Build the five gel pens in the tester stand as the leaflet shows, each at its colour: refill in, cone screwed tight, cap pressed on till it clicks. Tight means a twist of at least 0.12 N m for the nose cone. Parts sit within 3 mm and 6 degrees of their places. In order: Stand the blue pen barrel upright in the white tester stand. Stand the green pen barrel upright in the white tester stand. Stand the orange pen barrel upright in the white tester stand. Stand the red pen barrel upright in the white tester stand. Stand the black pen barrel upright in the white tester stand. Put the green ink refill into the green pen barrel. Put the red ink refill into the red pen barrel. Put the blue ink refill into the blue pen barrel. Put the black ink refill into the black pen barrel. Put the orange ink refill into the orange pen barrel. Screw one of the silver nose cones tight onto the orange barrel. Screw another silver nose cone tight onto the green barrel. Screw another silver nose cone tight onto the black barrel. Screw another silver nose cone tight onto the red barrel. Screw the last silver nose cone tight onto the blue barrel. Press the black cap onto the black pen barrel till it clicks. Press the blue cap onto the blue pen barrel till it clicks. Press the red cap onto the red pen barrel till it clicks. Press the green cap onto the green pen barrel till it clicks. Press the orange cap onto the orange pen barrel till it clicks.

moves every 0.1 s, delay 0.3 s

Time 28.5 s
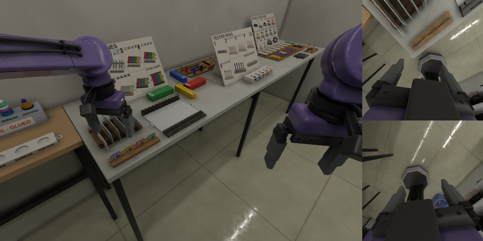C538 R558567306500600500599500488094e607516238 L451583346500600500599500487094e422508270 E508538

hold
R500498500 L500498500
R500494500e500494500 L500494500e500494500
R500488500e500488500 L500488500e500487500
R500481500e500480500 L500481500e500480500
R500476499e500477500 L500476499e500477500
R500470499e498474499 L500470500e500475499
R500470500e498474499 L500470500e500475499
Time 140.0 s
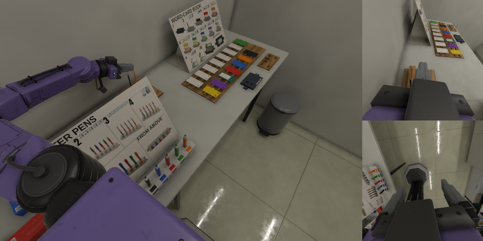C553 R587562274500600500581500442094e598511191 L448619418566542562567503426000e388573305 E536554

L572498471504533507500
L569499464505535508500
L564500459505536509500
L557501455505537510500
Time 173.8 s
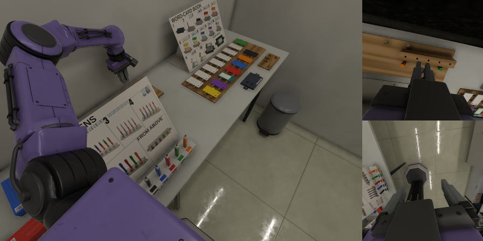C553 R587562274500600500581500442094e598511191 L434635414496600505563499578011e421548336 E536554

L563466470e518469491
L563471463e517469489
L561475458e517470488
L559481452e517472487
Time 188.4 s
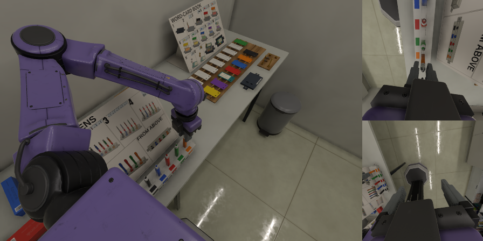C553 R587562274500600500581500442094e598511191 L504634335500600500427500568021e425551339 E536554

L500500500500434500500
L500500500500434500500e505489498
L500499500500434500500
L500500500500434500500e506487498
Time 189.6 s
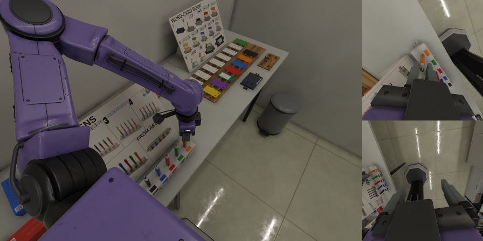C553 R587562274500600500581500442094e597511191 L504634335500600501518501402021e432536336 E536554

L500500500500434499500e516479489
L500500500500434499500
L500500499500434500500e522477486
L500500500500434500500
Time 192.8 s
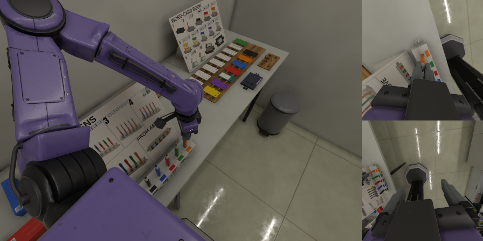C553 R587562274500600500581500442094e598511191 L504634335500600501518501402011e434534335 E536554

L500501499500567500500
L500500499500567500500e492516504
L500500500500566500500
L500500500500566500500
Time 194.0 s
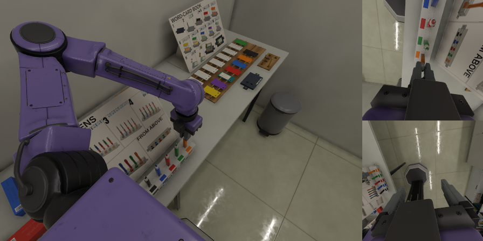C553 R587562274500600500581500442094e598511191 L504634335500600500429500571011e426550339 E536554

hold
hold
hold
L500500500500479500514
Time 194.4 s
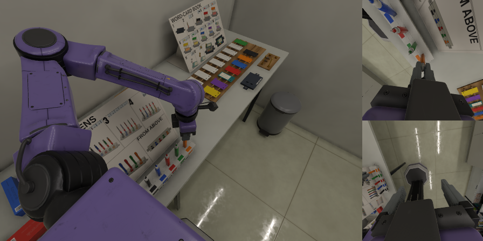C553 R587562274500600500581500442094e598511191 L504634335500600501489499599011e425553339 E536554

L500500500500458500510e501497500
L500500500500443500500
L500500500500440500500
L500500500500440499500
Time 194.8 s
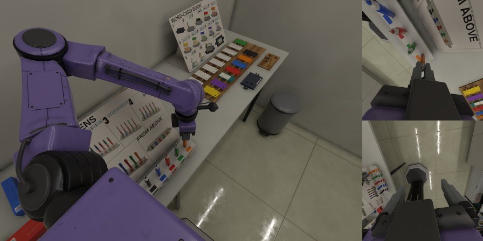C553 R587562274500600500581500442094e598511191 L504634335500600500485500599020e425553339 E536554

L500500500500440499500e502491498
L500500500500440500500
L500500500499439500500e504491499
L500500500499439500500
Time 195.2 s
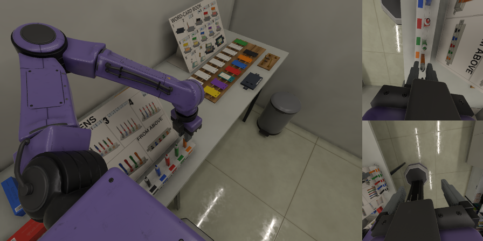C553 R587562274500600500581500442094e598511191 L504635335500600500422500563021e426550339 E536554

L500500500500439500500e504490498
L500499500500440501500
L500499499500443501500
L500499500500461500500
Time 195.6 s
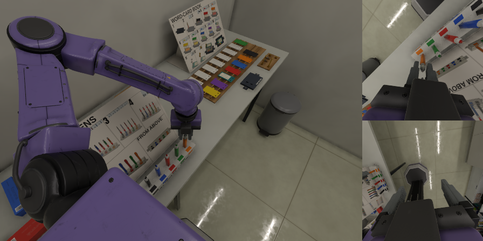C553 R587563274500600500581500442094e598511191 L504635335501600500400501491021e427547338 E536554

L500500500500481500500
hold
hold
hold
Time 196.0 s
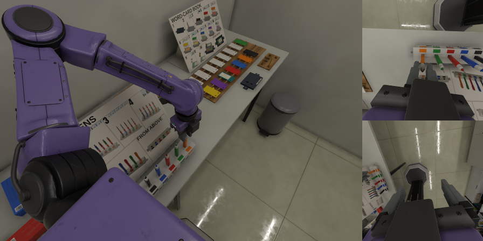C553 R587562274500600500581500442094e597511191 L504634335500600500429500430021e429541337 E536554

L500500500500516500479e497507502
L500500499500531500500
L500500500500542500500
L500500500500544500500
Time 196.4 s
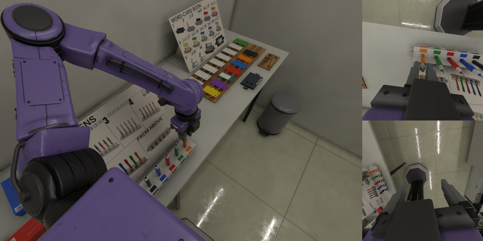C553 R587562274500600500581500442094e598511191 L504634335500600500432500427021e429541337 E536554

L500500500500544500500e495511502
L500500500500544500500
L500500500500544500500
L500500500500544500500
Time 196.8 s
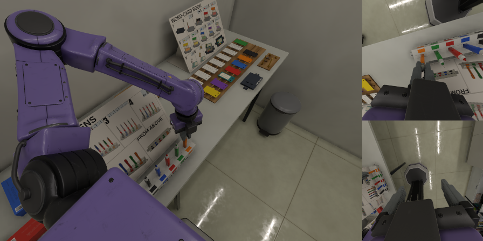C553 R587562274500600500581500442094e598511191 L504635335500600500407500464011e428544338 E536554

L500500500500544500500
L500500499500542500500e496509501
L500501499500533500500
L500501499500524500500
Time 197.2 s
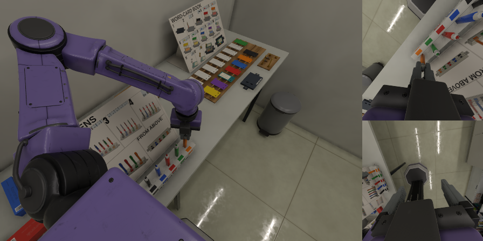C553 R587562274500600500581500442094e598511191 L504635335500600500402500518011e427547339 E536554

L500501500499517500500
L500501500499515500500
L500500500500496500500
hold
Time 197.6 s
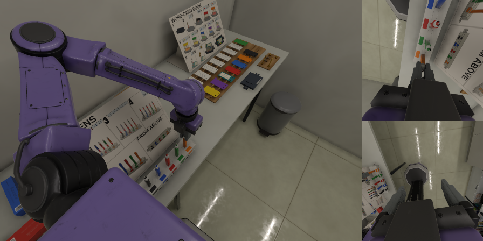C553 R587562274500600500581500442094e598511191 L504634335500600500419499559011e426550339 E536554

hold
hold
hold
L500500500500507500500
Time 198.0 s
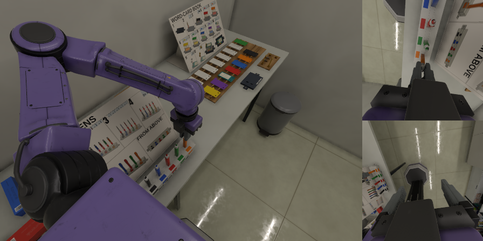C553 R587562274500600500581500442094e597511191 L504634335500600500421500561011e426549339 E536554

L500500500500513500500
L500500500500517500500
L500500500500516500500
L500500499500512500500
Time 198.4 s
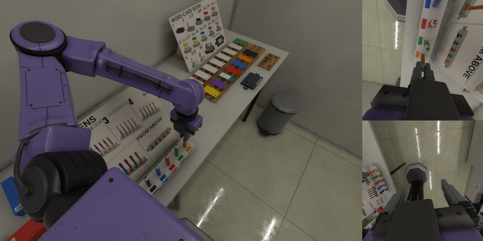C553 R587562274500600500581500442094e597511191 L504634335499600500421500562011e426549339 E536554

hold
hold
hold
L500500500500501500515
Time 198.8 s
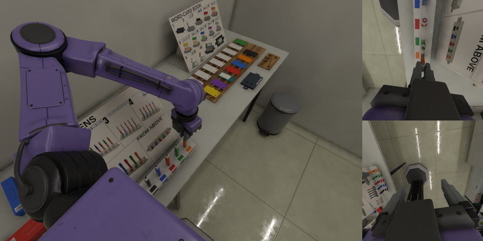C553 R587562274500600500581500442094e597511191 L504634335499600500434499575011e426550339 E536554

hold
hold
hold
L500497500
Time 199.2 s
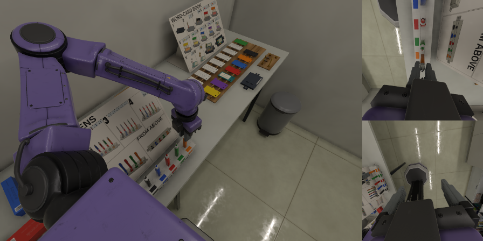C553 R587562274500600500581500442094e597511191 L504634335499600500435499576026e426550339 E536554

L500485501500499500500
L501471503500496500500e493494495
L500462514500485500500
L499459525500473500500
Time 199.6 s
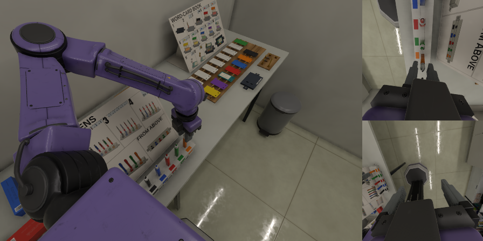C553 R587562274500600500581500442094e597511191 L504634335499600500436499577026e426550339 E536554

L497461533501464500500
L496463536501460501500
L493467536501459501500
L491469535501459501500
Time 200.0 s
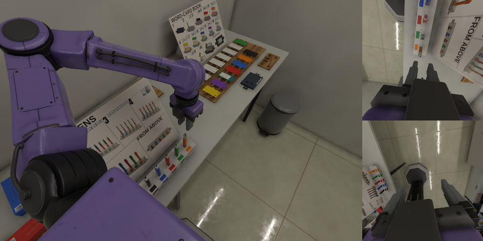C553 R587562274500600500581500442094e597511191 L504620341500600500420500560026e423547337 E536554

L488472534501460500500e496491494
L486475534501460500500e497492495
L484479534501460500500e497493495
L482482534501459501500e498491494
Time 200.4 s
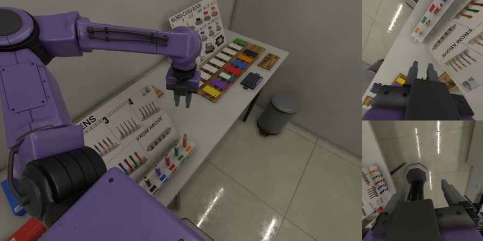C553 R587562274500600500581500442094e597511191 L501608354499600501401499513026e421541333 E536554

L480484533501459501500e498492494
L479486532501460500500
L477489531501460500500
L476492531502460500500
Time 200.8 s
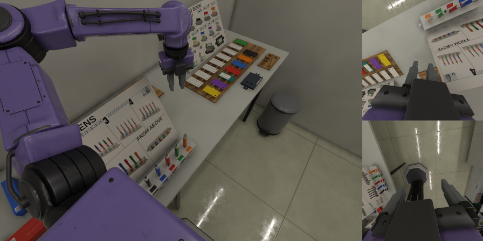C553 R587562274500600500581500442094e598511191 L495600366499600501408499462026e420539331 E536554

L474495530502459500500
L474498529502459500500e498497497
L473500527502460500500e497499498
L472503526501460500500e498499498
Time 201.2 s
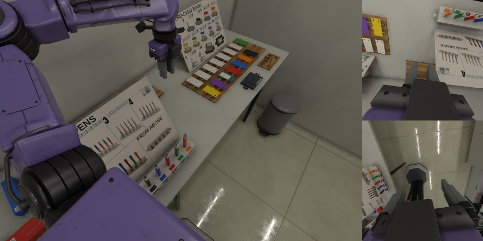C553 R587562274500600500581500442094e597511191 L487596378498600502439500421026e419536329 E536554

L471505525501460500500e498499498
L470507524502459500500e499499499
L470509522502460500500e498500499
L470511520502460500500e498500499
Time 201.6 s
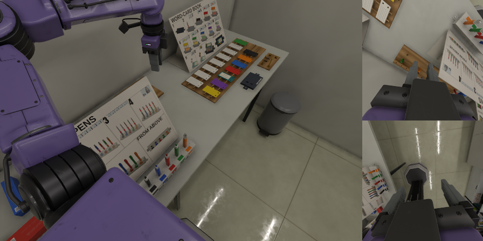C553 R587562274500600500581500442094e597511191 L476597388498600502486502401026e418535328 E536554

L470514519502460500500e498501499
L470516518502459500500
L469518516502460500500
L469519515502460499500
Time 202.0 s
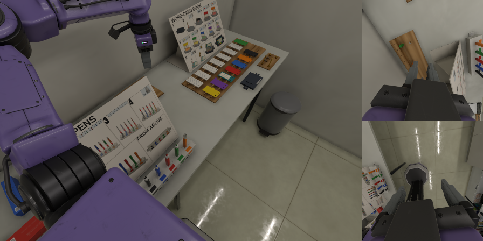C553 R587562274500600500581500442094e597511191 L465600396497600502537503407026e417535328 E536554

L469521513502460499500e497504501
L470523512502460499500e498505502
L470526511502460499500e499505502
L470527510503460499500e499505502
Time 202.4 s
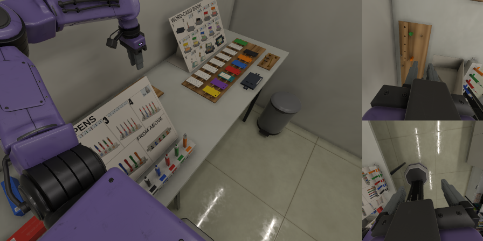C553 R587562274500600500581500442094e597511191 L454607402496600503578505438026e417535328 E536554

L470528508503459500500e499505502
L469530506502459500500
L469533504502460499500
L470535503503460499500
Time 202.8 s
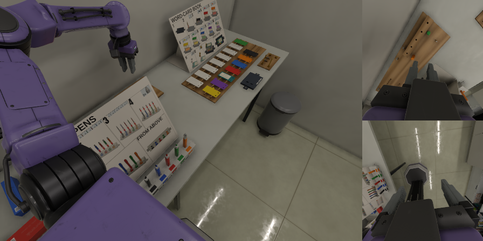C553 R587562274500600500581500442094e598511191 L443617406496600503599504485026e417537329 E536554

L470537501503460499500e499510504
L470538500503461499500e499513506
L472537498503465499500e498514505
L475534498502470499500
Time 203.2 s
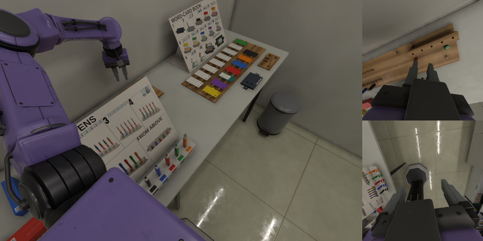C553 R587562274500600500581500442094e598511191 L432629407495600504593503536026e417540330 E536554

L480531500502478499500
L484526502501487500500
L490517503501494500500
hold
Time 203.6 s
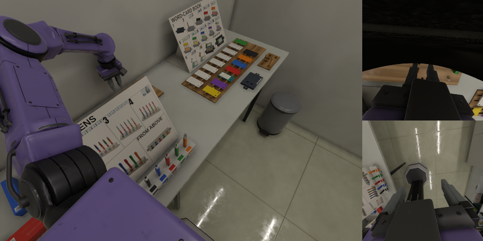C553 R587562274500600500581500442094e598511191 L422642407495600504569501572026e417544332 E536554

hold
hold
hold
hold
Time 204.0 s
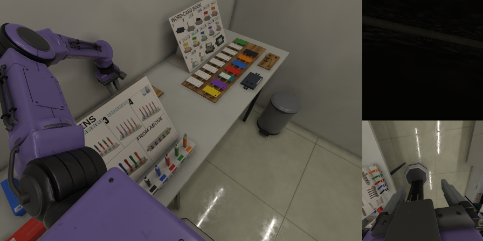C553 R587562274500600500581500442094e597511190 L418648407495600504563500578026e417549334 E536554

L500501500
L500504500
L500506500
L500506500
L500506500
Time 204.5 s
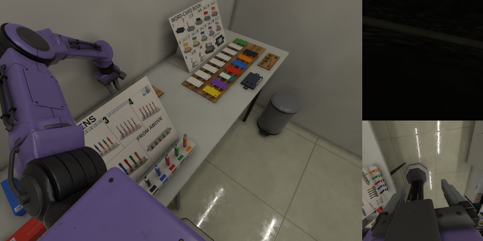C553 R587562274500600500581500442094e597511191 L418648408495600505563500578026e417549334 E536554

L499506500
L499507500
L499507500
L500500500
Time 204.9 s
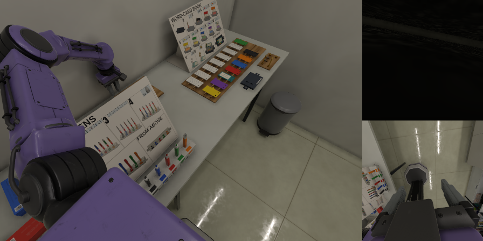C553 R587562274500600500581500442094e597511191 L418650408495600504563500578026e418550335 E536554

hold
hold
hold
hold
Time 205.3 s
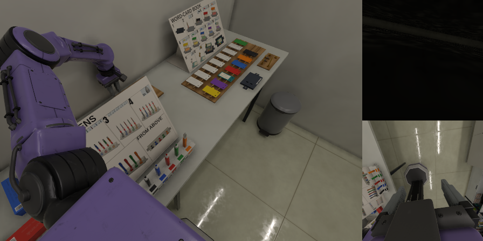C553 R587562274500600501581500442094e597511191 L418651408495600505563500578026e418551336 E536554

hold
L499500500
L497499500
L496500500500499501500
